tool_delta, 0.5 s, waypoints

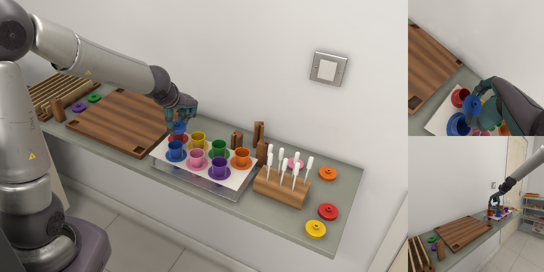R -79 627 825, 0 100 1, 46 -1 89, 45, tips 15 14 125, 24 74 126, 6 74 125, -9 41 57, -21 41 52. Base. Camera 762, 0 63 78, 100 1 0

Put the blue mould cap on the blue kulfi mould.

R489461507501499500485t501510499i499494499m500496499r499502499l500500500 B500500500
